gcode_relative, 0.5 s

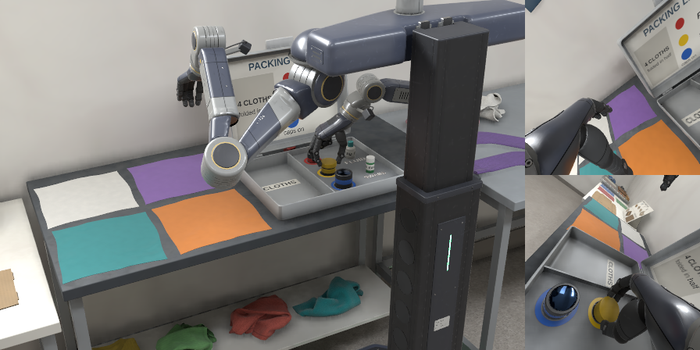R 310 42 70, 1 2 -100, 34 94 2, 39, tips 15 20 124, 24 74 125, 6 74 125, -10 43 56, -22 42 50. L 329 401 293, 0 0 -100, -100 0 0, 96, tips 15 12 123, 21 -106 124, 4 -106 125, -13 -107 122, -28 -104 102. Base. Camera -1224 949 924, 81 -37 -45, -43 -90 -3

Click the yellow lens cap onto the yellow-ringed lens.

T1 G91 G1 X-0.1 Y0.1 Z-0.4 A0.0 B0.0 C0.0 S56.4
T1 M100 (thumb) -2.2 -32.9 5.3
T1 M100 (index) 0.9 20.8 2.1
T1 M100 (middle) 0.4 21.1 3.3
T1 M100 (ring) 0.3 -0.7 2.1
T2 G91 G1 X-0.3 Y0.0 Z0.1
